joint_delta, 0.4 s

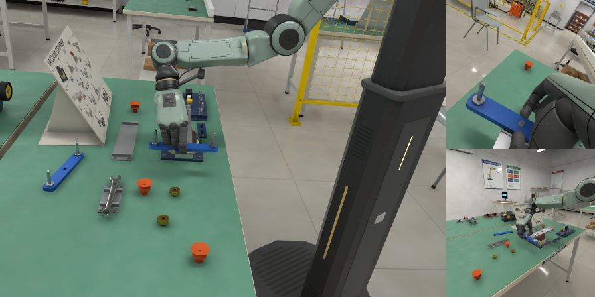R joints -65 27 55 39 -91 -85, 172 502 889, -11 -16 -98, -88 48 2, 13, tips 23 33 129, 23 77 131, 8 54 76, -14 52 68. Torso joints 823. Base. Camera -645 1004 1432, 69 -54 -48, -56 -82 11

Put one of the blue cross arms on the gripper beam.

R500500498500503498487t500510495i502488495m500500500r500500500
